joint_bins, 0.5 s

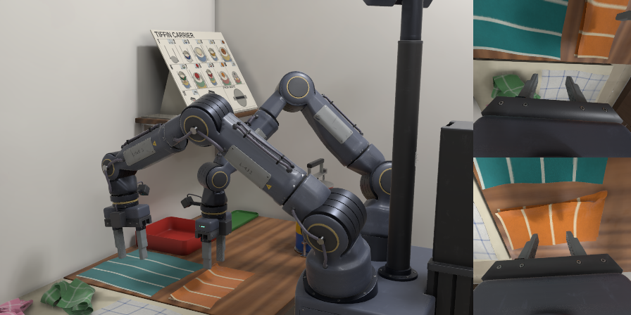R joints -31 54 4 92 -27 48 54, 434 52 70, 0 0 -100, 0 -100 0, 56. L joints -3 52 -3 65 -19 73 -81, 576 210 112, -14 1 -99, -99 1 14, 56. Torso joints 517. Base. Camera -327 1354 625, 46 -87 -18, -88 -47 1

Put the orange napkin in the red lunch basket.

130 146 123 127 124 111 129 137 128 128 128 128 128 128 128 130 128 128 128 128
